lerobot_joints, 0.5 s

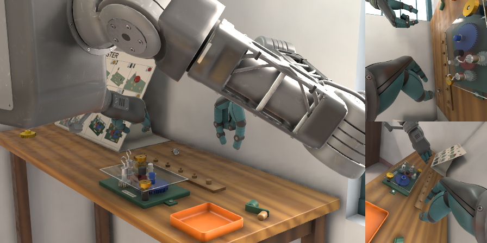R joints 36 49 -43 114 75 -69 -23, 469 -141 943, -1 0 -100, 35 94 0, 16, tips 15 25 125, 15 69 126, 6 43 74, -10 40 66. L joints 71 53 -108 132 -7 -65 33, 475 130 929, 69 35 -64, -49 87 -6, 16, tips 15 -25 125, 15 -69 126, 6 -43 74, -10 -41 66. Torso joints 371. Base. Camera -546 -700 1278, 80 54 -24, 56 -83 -1
{"right_j1.pos": 36.2, "right_j2.pos": 49.1, "right_j3.pos": -43.2, "right_j4.pos": 113.8, "right_j5.pos": 74.9, "right_j6.pos": -69.0, "right_j7.pos": -23.3, "right_grip.pos": 16, "right_thumb_x.pos": 14.9, "right_thumb_y.pos": 25.4, "right_thumb_z.pos": 124.8, "right_index_x.pos": 15.1, "right_index_y.pos": 68.9, "right_index_z.pos": 125.5, "right_middle_x.pos": 6.1, "right_middle_y.pos": 43.5, "right_middle_z.pos": 73.9, "right_ring_x.pos": -10.1, "right_ring_y.pos": 40.3, "right_ring_z.pos": 65.7, "left_j1.pos": 71.3, "left_j2.pos": 53.0, "left_j3.pos": -107.5, "left_j4.pos": 132.3, "left_j5.pos": -6.6, "left_j6.pos": -64.8, "left_j7.pos": 33.4, "left_grip.pos": 17, "left_thumb_x.pos": 15.5, "left_thumb_y.pos": -24.9, "left_thumb_z.pos": 124.6, "left_index_x.pos": 14.8, "left_index_y.pos": -68.7, "left_index_z.pos": 125.7, "left_middle_x.pos": 6.1, "left_middle_y.pos": -43.2, "left_middle_z.pos": 73.7, "left_ring_x.pos": -9.9, "left_ring_y.pos": -40.5, "left_ring_z.pos": 66.0, "t1.pos": 371.4, "forward.pos": 0.0, "left.pos": 0.0, "turn_left.pos": 0.0}

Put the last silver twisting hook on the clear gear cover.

{"right_j1.pos": 36.4, "right_j2.pos": 49.1, "right_j3.pos": -43.2, "right_j4.pos": 113.9, "right_j5.pos": 75.0, "right_j6.pos": -69.2, "right_j7.pos": -23.2, "right_grip.pos": 16, "right_thumb_x.pos": 14.8, "right_thumb_y.pos": 25.5, "right_thumb_z.pos": 124.8, "right_index_x.pos": 15.0, "right_index_y.pos": 68.6, "right_index_z.pos": 125.5, "right_middle_x.pos": 6.5, "right_middle_y.pos": 43.6, "right_middle_z.pos": 73.6, "right_ring_x.pos": -10.1, "right_ring_y.pos": 40.2, "right_ring_z.pos": 65.2, "left_j1.pos": 78.7, "left_j2.pos": 48.2, "left_j3.pos": -104.4, "left_j4.pos": 105.9, "left_j5.pos": 28.6, "left_j6.pos": -39.6, "left_j7.pos": 27.1, "left_grip.pos": 17, "left_thumb_x.pos": 15.5, "left_thumb_y.pos": -24.5, "left_thumb_z.pos": 124.6, "left_index_x.pos": 14.6, "left_index_y.pos": -68.4, "left_index_z.pos": 125.7, "left_middle_x.pos": 6.5, "left_middle_y.pos": -43.5, "left_middle_z.pos": 73.5, "left_ring_x.pos": -9.9, "left_ring_y.pos": -40.7, "left_ring_z.pos": 66.1, "t1.pos": 370.0, "forward.pos": 0.0, "left.pos": 0.1, "turn_left.pos": 0.0}
